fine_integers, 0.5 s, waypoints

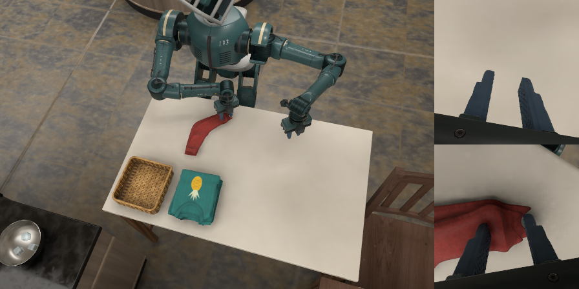R 290 99 16, 6 -6 -100, -65 75 -8, 40. L 395 432 153, 0 0 -100, -57 82 0, 30. Base. Camera 1118 411 1407, -42 -20 -88, -28 96 -8
28993,9899,1565,-10834,29077,-1176,3957,39523,43164,15264,-9423,29966,27,3008,0,0,0

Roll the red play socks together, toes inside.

29429,9504,1330,-10859,29086,-1114,2656,39562,43155,15252,-9425,29969,27,3008,2,10,0
